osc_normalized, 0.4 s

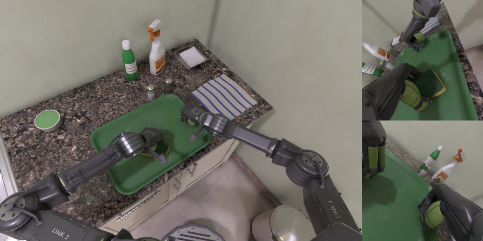R 579 210 925, 21 25 -95, 61 73 32, 0, tips 21 44 80, 17 48 124, 6 44 74, -10 40 66, -22 39 60. L 418 298 933, -1 1 -100, -94 34 1, 45, tips 16 -11 124, 21 -72 125, 4 -70 125, -13 -66 122, -27 -66 110. Camera 83 191 1694, 54 3 -84, 16 -98 7

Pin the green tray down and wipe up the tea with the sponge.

[0.000, 0.000, 0.000, 0.000, 0.000, 0.000, 1.00, 0.000, 0.000, 0.000, 0.000, 0.000, 0.000, 0.000, 0.000, 0.000, 0.000, 0.000, 0.000, 0.000, 0.000, 0.000, 0.226, -0.229, 0.004, 0.000, 0.000, 0.000, 0.38, 0.000, 0.000, 0.000, 0.000, 0.000, 0.000, 0.000, 0.000, 0.000, 0.000, 0.000, 0.000, 0.000, 0.000, 0.000]
